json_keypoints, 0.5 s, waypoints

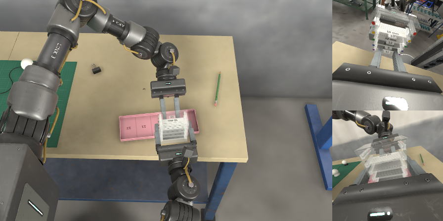R 440 381 149, -15 99 0, 99 15 0, 90. L 434 424 133, 13 -90 -42, -99 -14 0, 30. Camera 427 -140 1009, -1 56 -83, 100 2 0
{"right": {"points": [458.0, 262.9, 148.5, 385.4, 373.1, 148.5, 493.9, 389.9, 148.5]}, "left": {"points": [418.0, 532.2, 183.3, 409.0, 420.7, 133.1, 458.5, 427.9, 133.1]}}

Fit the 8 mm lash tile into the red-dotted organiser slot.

{"right": {"points": [457.9, 263.1, 148.7, 390.2, 374.0, 148.8, 488.9, 389.3, 148.9]}, "left": {"points": [419.8, 517.6, 182.3, 410.7, 406.2, 132.0, 460.2, 413.3, 132.1]}}
